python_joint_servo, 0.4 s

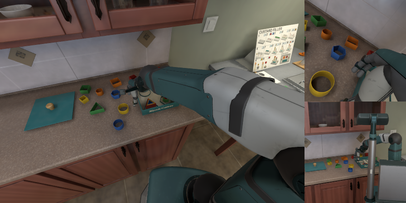R joints -40 -5 121 26 19, 403 319 982, -8 18 -98, 91 42 0, 62, tips 15 9 124, 24 85 125, 6 85 125. Torso joints 478. Base. Head 6 50. Camera 17 181 1426, 64 7 -76, 11 -99 0
arm.servo_j([-0.694, -0.089, 2.109, 0.448, 0.332])
arm.gripper.move(0.062)
arm.move_thumb(0.015, 0.009, 0.124)
arm.move_index(0.024, 0.085, 0.125)
arm.move_middle(0.006, 0.085, 0.125)
torso.move(0.478)
base.move(0.000, 0.000, 0.000)
head.move(0.106, 0.867)

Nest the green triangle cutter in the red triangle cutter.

arm.servo_j([-0.853, 0.048, 1.994, 0.378, 0.530])
arm.move_thumb(0.015, 0.008, 0.124)
arm.move_index(0.024, 0.086, 0.125)
arm.move_middle(0.006, 0.086, 0.125)
